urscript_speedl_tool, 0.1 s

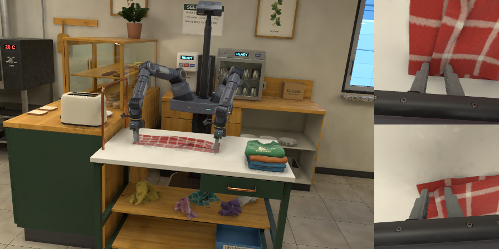R -276 650 1939, 4 100 -3, 18 2 98, 26. L 213 649 1878, -7 100 5, 14 -4 99, 26. Base. Camera 1452, 2 27 96, 100 -6 0

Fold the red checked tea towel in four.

speedl(in_tool([0.004, -0.009, -0.001, 0.12, 0.05, -0.02]), a=5) # right
rq_move(194) # right
speedl(in_tool([-0.001, -0.016, -0.002, 0.10, -0.04, 0.01]), a=5) # left
rq_move(195) # left
set_base([0.000, 0.000, 0.00])
